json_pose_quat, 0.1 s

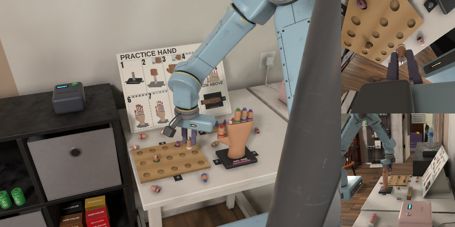R 430 133 107, 1 -1 -100, -59 -80 0, 15. Base. Camera -216 359 608, 83 -23 -51, -28 -96 -3
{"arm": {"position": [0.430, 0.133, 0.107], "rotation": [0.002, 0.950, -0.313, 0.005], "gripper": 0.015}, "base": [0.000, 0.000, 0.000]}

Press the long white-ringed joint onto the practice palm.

{"arm": {"position": [0.430, 0.099, 0.158], "rotation": [0.000, 0.919, -0.393, 0.001], "gripper": 0.009}}
